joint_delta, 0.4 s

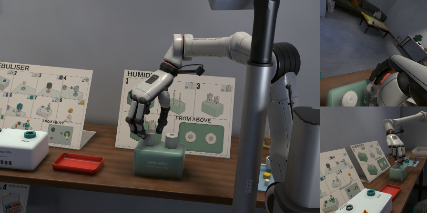R joints -31 14 86 5 101 -129, 421 374 146, -1 -2 -100, -56 83 -1, 46, tips 21 33 176, 34 100 178, 9 100 178, -14 57 90, -31 56 82. Torso joints 281. Camera -992 379 688, 95 -2 -31, -1 -100 5

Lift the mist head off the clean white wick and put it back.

R485353670601168941499t500500500i500500500m500500500r500500504l501499502
